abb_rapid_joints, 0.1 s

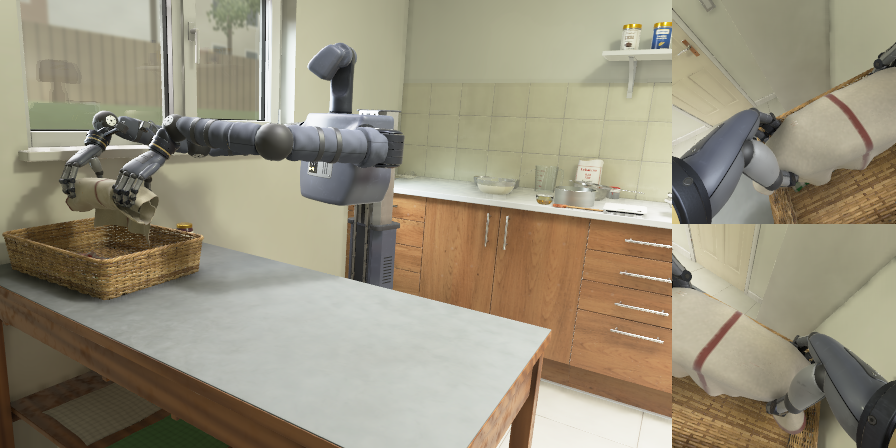R joints 81 39 -62 52 86 -70 -8, 716 -312 225, -9 16 -98, 94 34 -3, 78, tips 12 1 125, 19 96 124, 4 91 125, -12 87 121, -27 89 109. L joints 92 -4 -87 63 56 -79 95, 649 -125 228, 5 -25 -97, -94 -34 4, 59, tips 10 -9 124, 20 -87 125, 4 -80 125, -12 -78 122, -27 -80 109. Torso joints 684. Base. Camera 1057 1263 463, -61 -77 -21, -79 62 4
T_ROB_R: MoveAbsJ [81.4,38.9,-61.9,51.6,85.5,-69.9,-8.4], vmax, fine, tool0;
T_ROB_R: g_MoveTo 77.5;
T_ROB_R: Set_thumb [11.6,0.5,124.7];
T_ROB_R: Set_index [19.5,95.5,124.4];
T_ROB_R: Set_middle [3.7,90.5,124.9];
T_ROB_R: Set_ring [-12.0,86.8,121.4];
T_ROB_R: Set_little [-27.5,89.3,109.1];
T_ROB_L: MoveAbsJ [92.3,-4.3,-87.2,62.8,56.0,-79.3,94.6], vmax, fine, tool0;
T_ROB_L: g_MoveTo 59.5;
T_ROB_L: Set_thumb [10.4,-9.4,124.2];
T_ROB_L: Set_index [20.1,-87.2,125.3];
T_ROB_L: Set_middle [4.3,-80.5,125.0];
T_ROB_L: Set_ring [-12.5,-77.7,121.8];
T_ROB_L: Set_little [-27.3,-79.6,109.1];
Set_torso [683.7];
Set_base [0.0,0.0,0.0];

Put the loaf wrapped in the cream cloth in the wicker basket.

T_ROB_R: MoveAbsJ [81.7,38.0,-61.1,47.5,86.3,-70.3,-12.5], vmax, fine, tool0;
T_ROB_R: g_MoveTo 62.6;
T_ROB_R: Set_thumb [15.2,13.9,125.9];
T_ROB_R: Set_index [21.0,83.9,125.5];
T_ROB_R: Set_middle [4.5,89.3,124.8];
T_ROB_R: Set_ring [-12.1,87.4,121.3];
T_ROB_R: Set_little [-27.5,89.7,109.1];
T_ROB_L: MoveAbsJ [91.9,-7.8,-87.2,58.0,55.3,-78.3,94.3], vmax, fine, tool0;
T_ROB_L: g_MoveTo 44.6;
T_ROB_L: Set_thumb [15.4,-17.5,124.2];
T_ROB_L: Set_index [21.0,-80.6,125.4];
T_ROB_L: Set_middle [4.3,-80.3,124.9];
T_ROB_L: Set_ring [-12.6,-78.2,121.7];
T_ROB_L: Set_little [-27.3,-80.2,109.1];
